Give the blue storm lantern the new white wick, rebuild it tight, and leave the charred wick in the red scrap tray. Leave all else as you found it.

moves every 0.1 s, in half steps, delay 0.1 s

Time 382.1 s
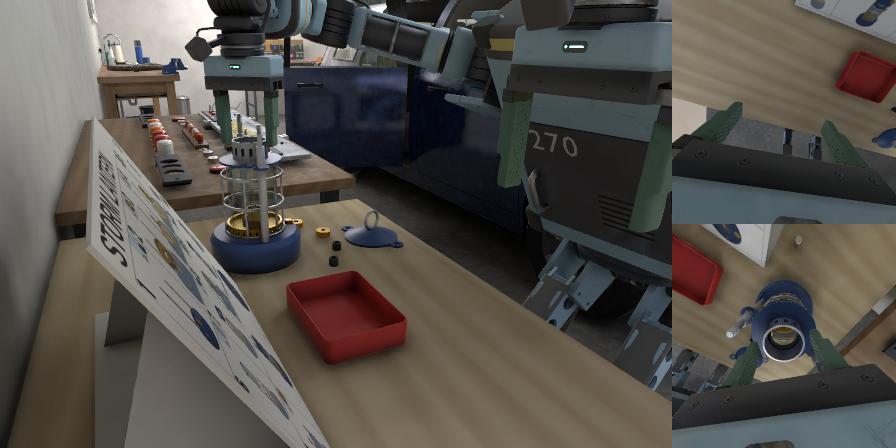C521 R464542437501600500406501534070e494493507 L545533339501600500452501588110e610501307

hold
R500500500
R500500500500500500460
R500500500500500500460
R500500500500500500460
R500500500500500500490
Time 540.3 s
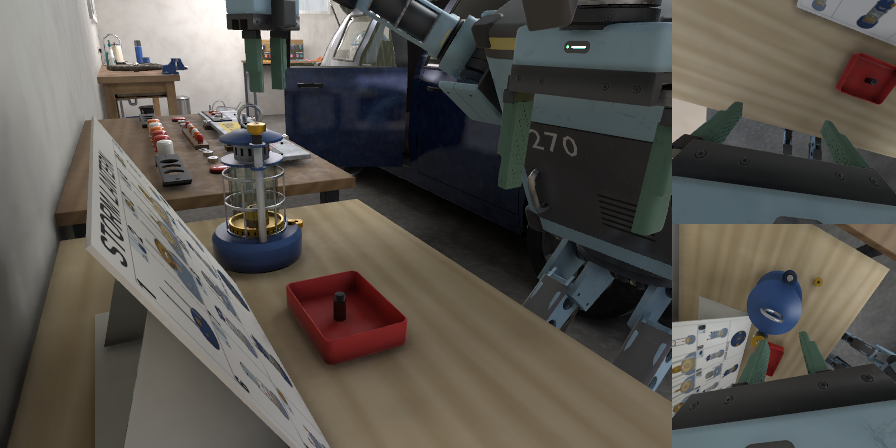C521 R473520439500600500549499587042e501474510 L544533338500600500452501587110e610501307

R523528604500484498500e514550603
R519550594502482500500e515560593
R514576573502482500500e510566571
R509596549502482500500e510558555
R504608526500482500500e505548534
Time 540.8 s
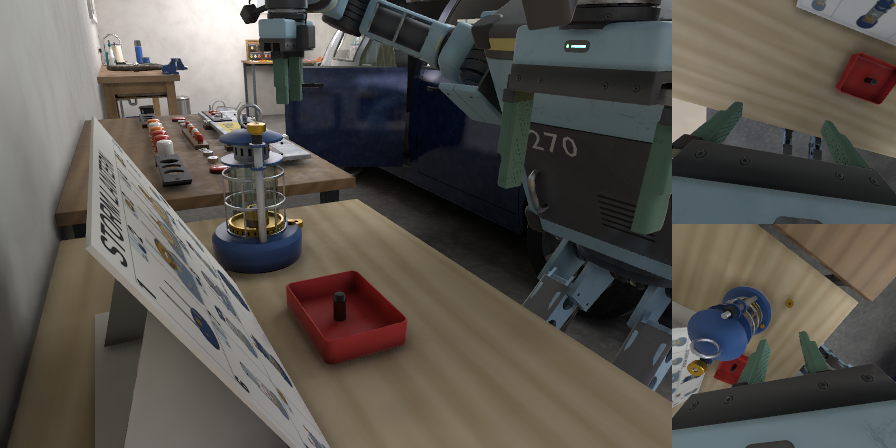C521 R478530465501600500535500594042e504488536 L544533339500600500452501587110e610501307

R501612510500484500500e498542516
R500614502500486500500e495538507
R500612500500486500500
R500612500500484500500
R500608500500486500500
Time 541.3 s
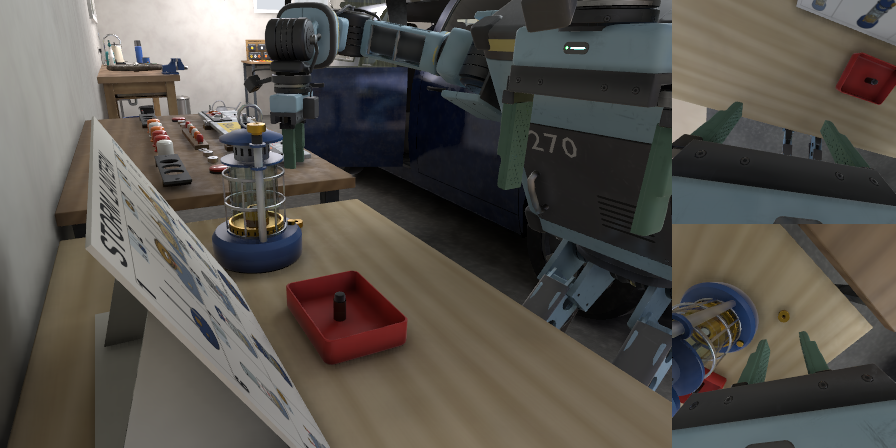C521 R479560469501600500521500598042e504500540 L544533338501600500452501587110e610501307

R500588500500490500500
R500558500500492500500
R500528500
hold
R500500500
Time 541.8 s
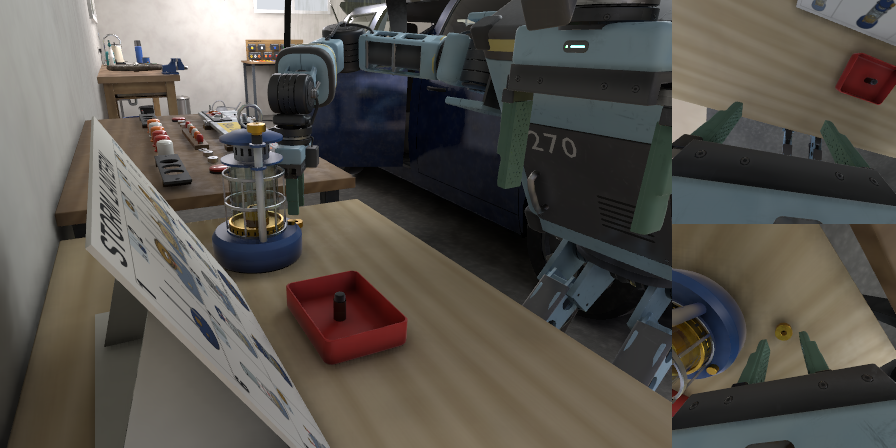C521 R479580469501600501511499599042e502507539 L544533338500600500452501587110e610501307

hold
R500504500e501494496
R498520500
R496534501
R498540502
R500534500
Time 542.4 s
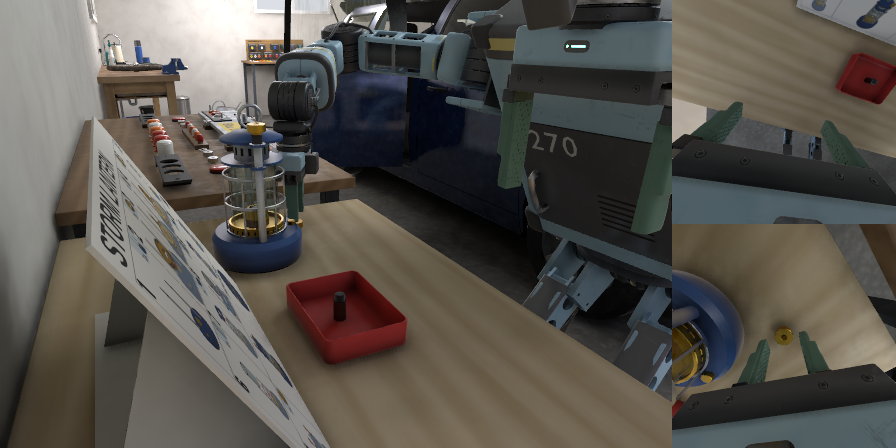C521 R479584469501600501512499599042e501507538 L544533338500600500452501587110e610501307

R500520500
hold
hold
R500500500500500500460
R500500500500500500460
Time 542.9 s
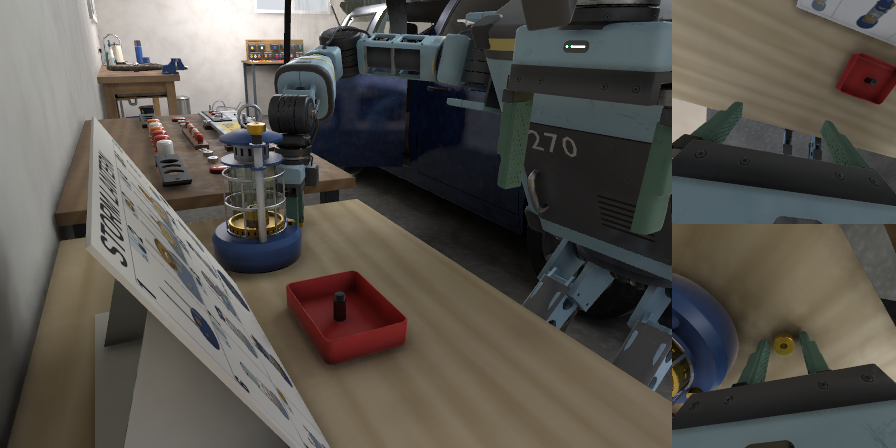C521 R479589469501600500512499599042e501509537 L544533338500600500452501587110e610501307

R500500500500500500463
hold
hold
hold
R500488500
R500472500500498500500
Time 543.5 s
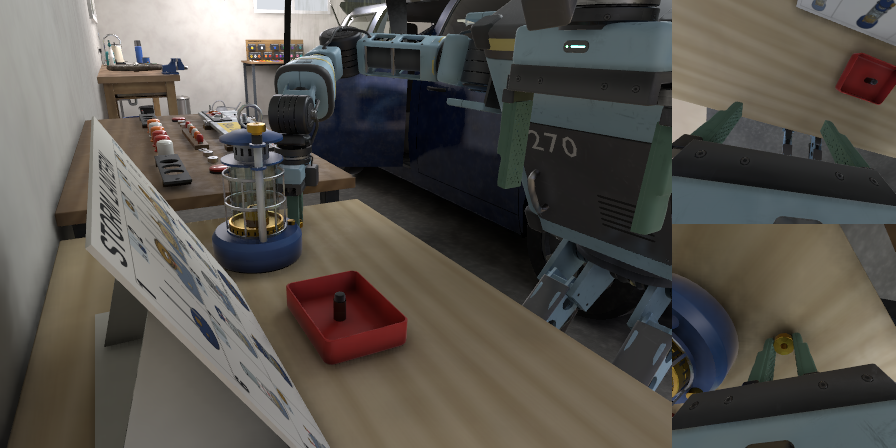C521 R479589469501600500512499599025e501509537 L544533338500600500451501587110e610501307

R500454498500486500500
R500440500500472500500
R500430500500464500500e509472509
R500426500500462500500
R500426498500462500500
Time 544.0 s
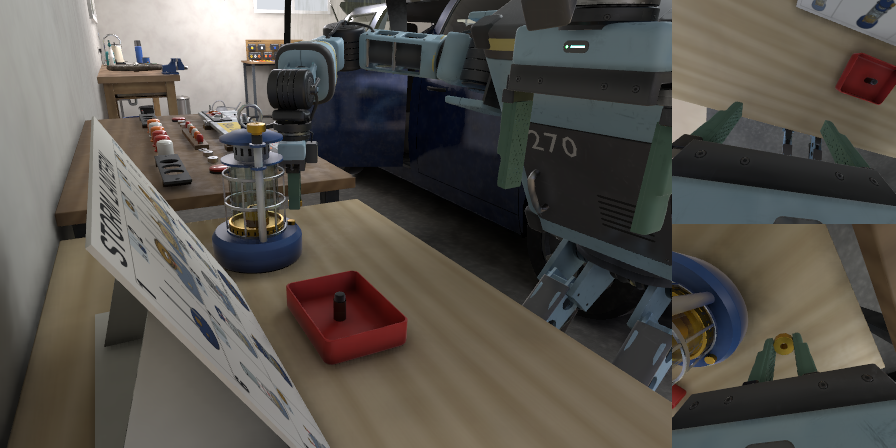C521 R479576469501600500494500600025e502505540 L544533338501600500452501587110e610501307

R500426500500462498500
R500424500500462498500
R500424500500462500500
R500426500500462500500
R500426500502462500500e503472495
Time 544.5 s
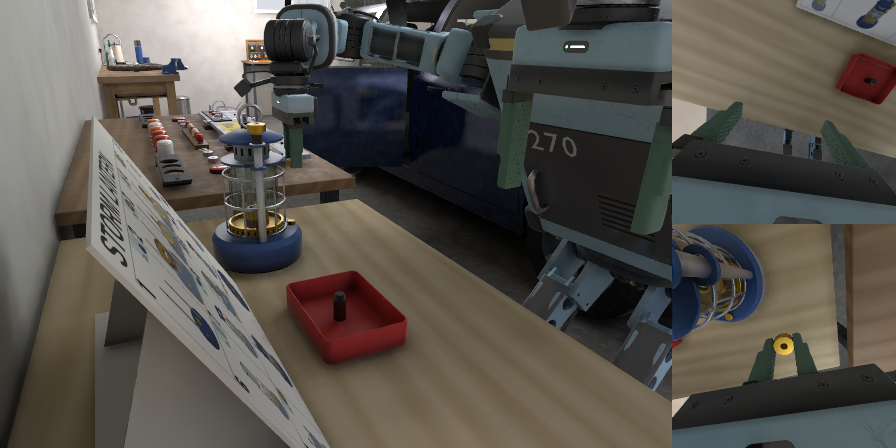C521 R479556469501600500460500591025e504499541 L544533338501600500452501587110e610501307

R500426498502462500500e503470494
R502426498500462500500e503474494
R502426500500462498500e503474494
R500426500500462498500
R495430497500460500500
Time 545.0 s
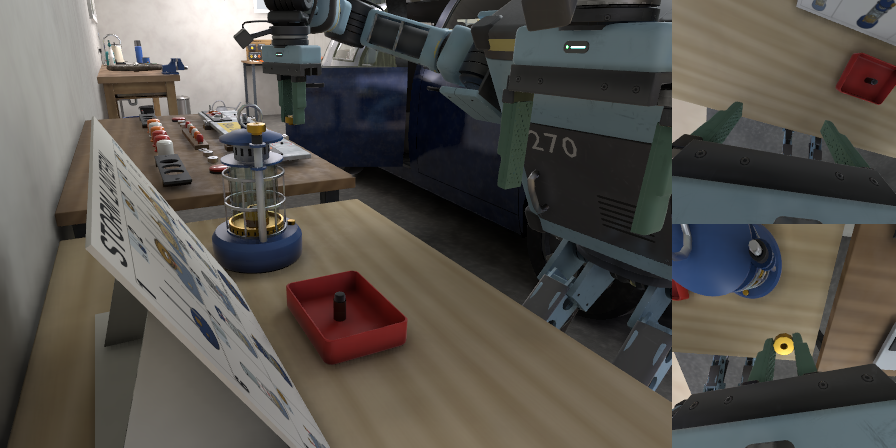C521 R479536469501600500430500571025e505492539 L544533338500600500451501587110e610501307

R491438493500462500500
R486446486500462500500
R477458479500462500500
R468470470500462500500
R461480463500462500500
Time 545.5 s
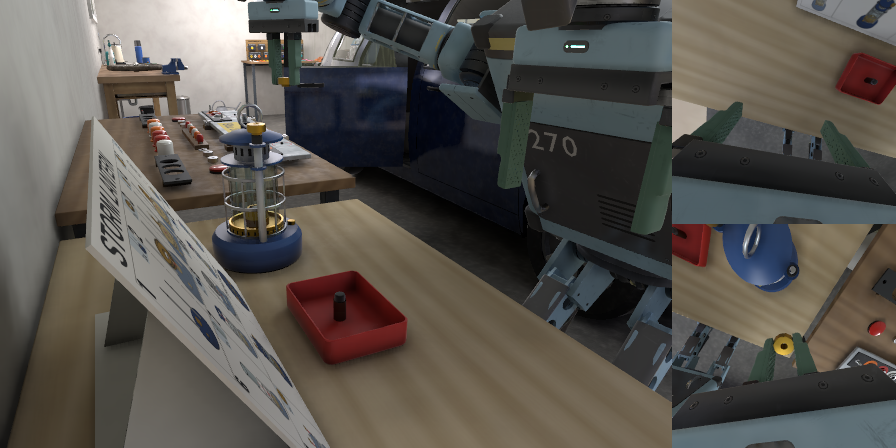C521 R476520466501600500409501542025e503487533 L544533339501600500452501587110e610501307

R453490456500462502500
R449498453500462502500e482488440
R451502454500464500500e484490442
R458504461500466500500
R472514476500474502500
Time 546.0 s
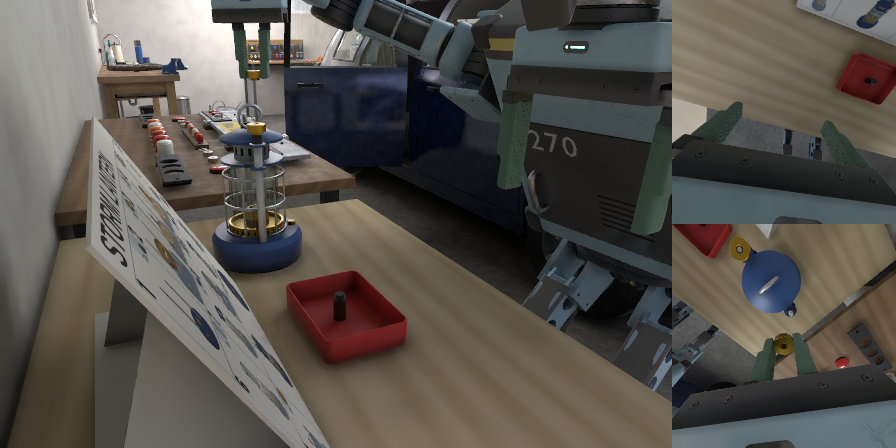C521 R463517454502600501400501508025e498484518 L544533338501600500452501587110e610501307

R486520490500482502500
R495512497498490500500
hold
R500500500
hold
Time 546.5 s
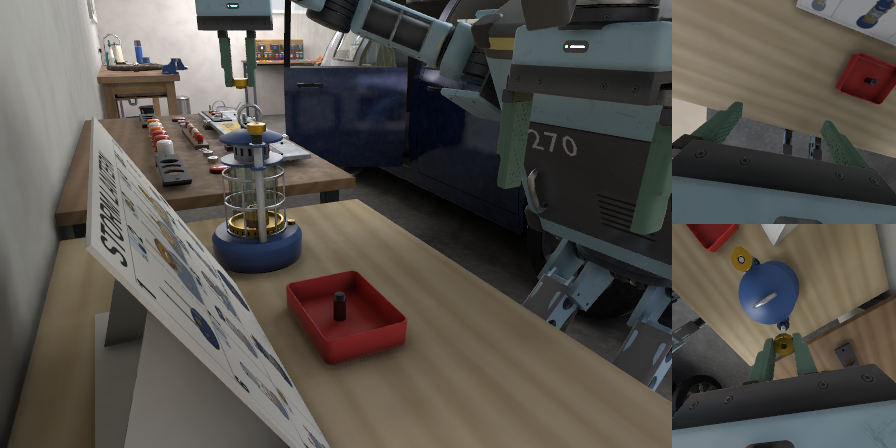C521 R459520451501600500400501493025e497485514 L544533339501600500452501587110e610501307

R500502502
R501510504
R503524504
R502540502
R500546500
R498536500
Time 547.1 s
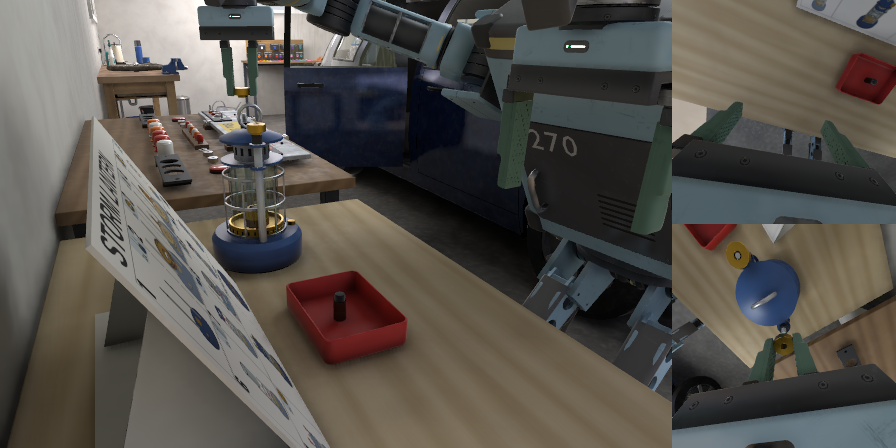C521 R460525451501600500400501493025e496487516 L544533338500600500452501587110e610501307

R500520500
R500508500
R502502498
R502500500
hold
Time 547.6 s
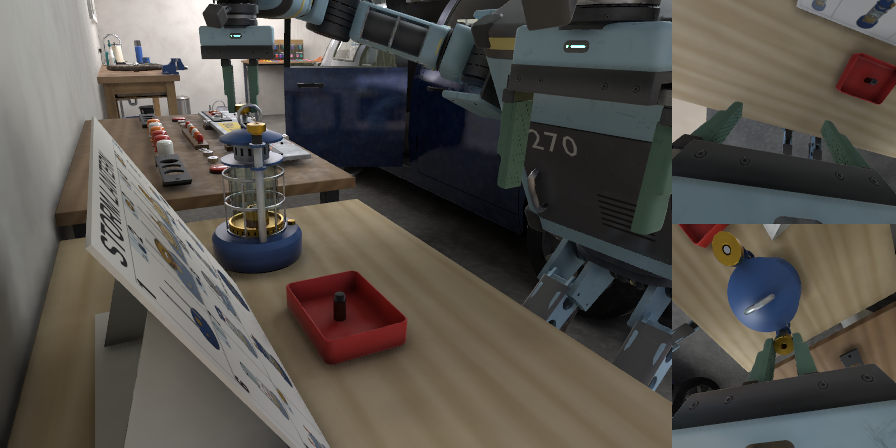C521 R460530451501600500400501493025e496490517 L544533338500600500451501587110e610501307

R500502502
hold
R498502500
hold
R500502498
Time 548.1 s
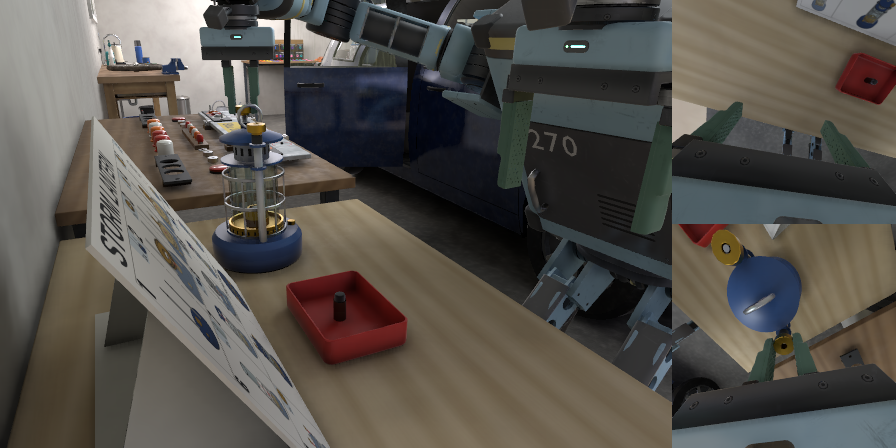C521 R460531452501600500400501493025e496490517 L544533338500600500451501587110e610501307

R500504500
R500510500
R500514500
hold
hold
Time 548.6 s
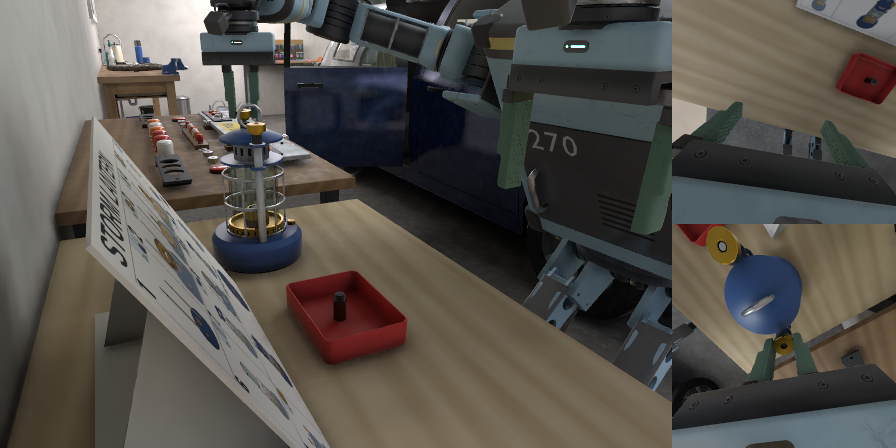C521 R460533452501600500400501493025e496491517 L544533339500600500452501587110e610501307

hold
hold
R500502500500544500500e502494500
R500502498500590500500
R500502498500608500500
R500502498500608500500e504488499
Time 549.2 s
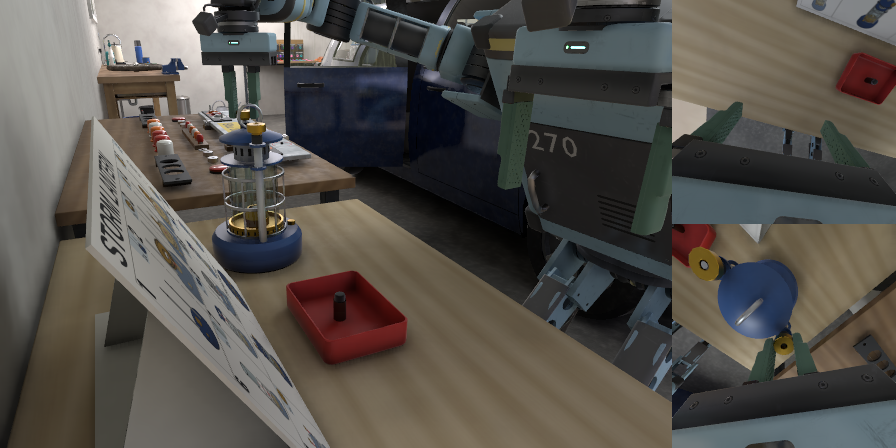C521 R460533452501600500403501525025e496490517 L544533338501600500452501587110e610501307

R500502500500608500500
R498502500500610500500
R498502500500610500500
R498502500500610502500e504484497
R498502500500608500500
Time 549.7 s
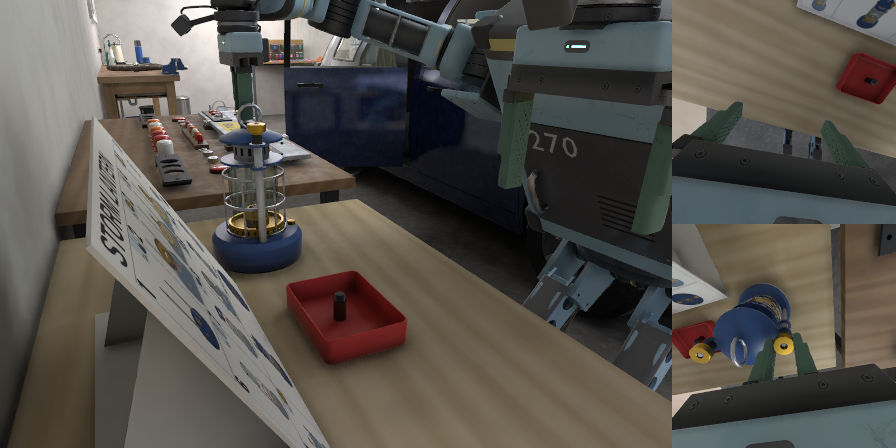C521 R460533451501600500469500595025e497488518 L544533338500600500451501587110e610501307

R498502500500608500500
R498502500502610502500
R498502500500610502500
R498502500500610502500e506484497
R498502500502608500500
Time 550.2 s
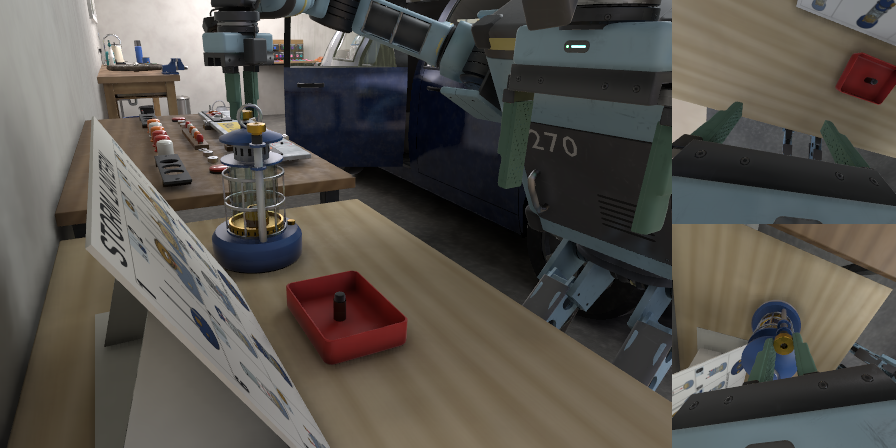C521 R460533451501600500564500577025e498485518 L544533339500600500452501587110e610501307

R498502500500608500500
R498502500500602502500
R498502500502566500500
hold
hold
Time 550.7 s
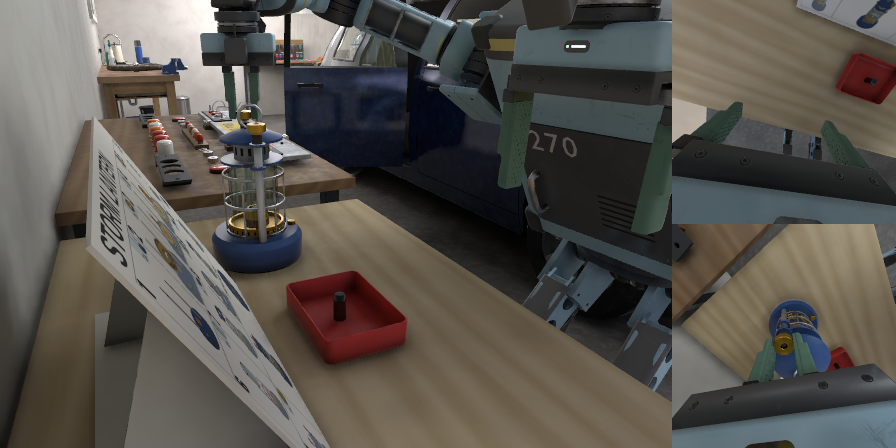C521 R460533451501600500600499500025e499482517 L544533338500600500451501587110e610501307

hold
R498502500500500500510
hold
hold
hold
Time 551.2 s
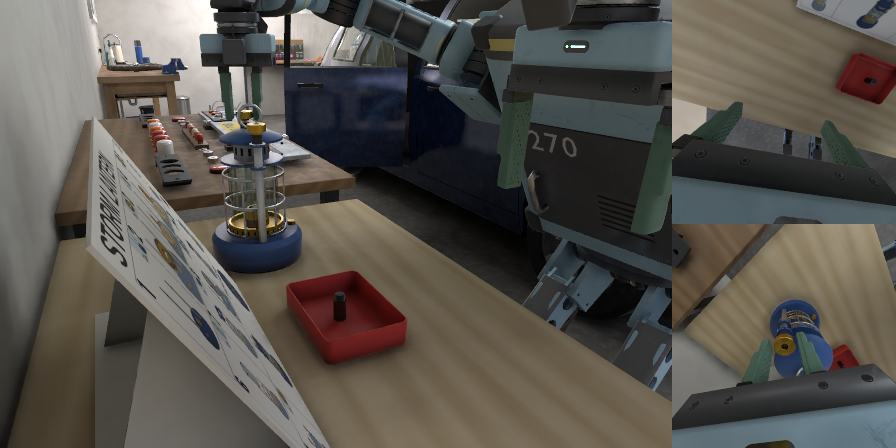C521 R460534451501600500600499498035e499482517 L544533338501600500452501587110e610501307

R502498500500474500500
R502500500500430500500e500500500
R500500500500398500500
R500500500500386500500
R500500500500384500500
